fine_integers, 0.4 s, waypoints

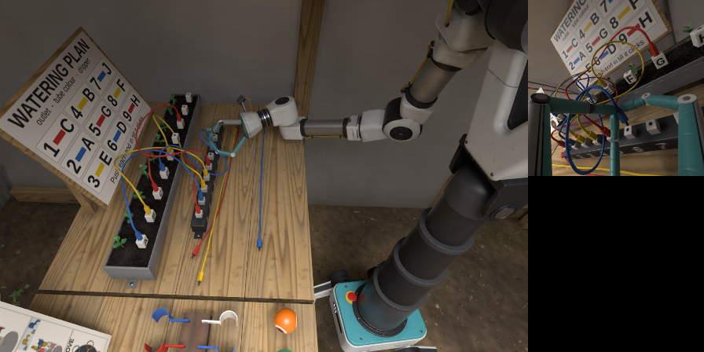R 588 -423 100, 96 20 -21, -12 -39 -91, 6, tips 0 -7 165, 12 8 168, -7 2 165. Base. Camera 473 331 786, -8 -65 -76, -99 11 1
58811,-42260,9957,-17215,9403,-12009,618,0,-653,16470,1208,799,16807,-723,186,16480,0,0,0

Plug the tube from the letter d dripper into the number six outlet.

59111,-42202,8969,-17282,9440,-11972,0,0,-221,16251,136,33,16169,-93,91,16241,3,3,0
